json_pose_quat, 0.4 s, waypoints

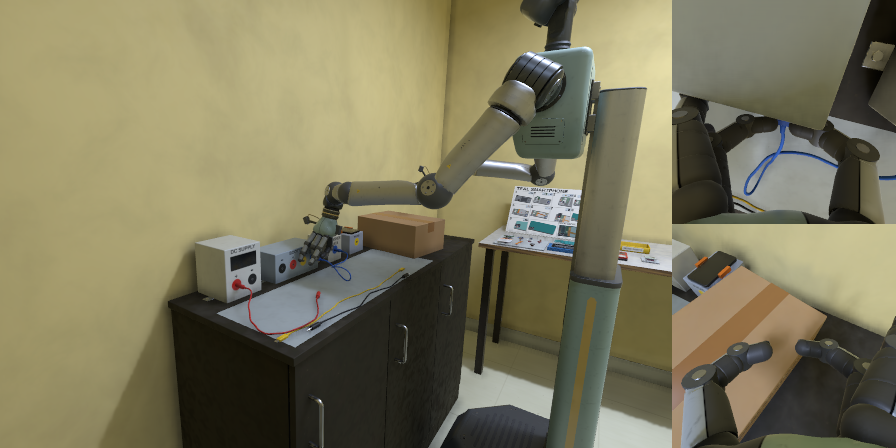R 598 -233 1061, 74 38 -55, 50 -86 8, 21, tips 0 -20 129, 23 102 129, 0 18 131, -23 103 129. L 653 338 904, 13 23 -96, 11 -97 -22, 10, tips 0 14 129, 23 -77 145, 0 -13 132, -23 -84 143. Base. Camera -95 1273 1270, 58 -79 -20, -81 -59 1
{"right": {"position": [0.598, -0.233, 1.061], "rotation": [0.088, -0.845, -0.249, -0.465], "gripper": 0.021, "thumb": [0.000, -0.020, 0.129], "index": [0.023, 0.102, 0.129], "middle": [0.000, 0.018, 0.131], "ring": [-0.023, 0.103, 0.129]}, "left": {"position": [0.653, 0.338, 0.904], "rotation": [0.113, -0.990, -0.046, -0.071], "gripper": 0.010, "thumb": [0.000, 0.014, 0.129], "index": [0.023, -0.077, 0.145], "middle": [0.000, -0.013, 0.132], "ring": [-0.023, -0.084, 0.143]}, "base": [0.000, 0.000, 0.000]}

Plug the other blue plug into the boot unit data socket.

{"right": {"position": [0.598, -0.232, 1.061], "rotation": [0.088, -0.845, -0.250, -0.465], "gripper": 0.022, "index": [0.023, 0.102, 0.130], "ring": [-0.023, 0.102, 0.129]}, "left": {"position": [0.662, 0.340, 0.905], "rotation": [0.112, -0.989, -0.063, -0.070], "gripper": 0.000, "thumb": [0.000, -0.007, 0.112], "middle": [0.000, 0.018, 0.106], "ring": [-0.023, -0.089, 0.140]}}
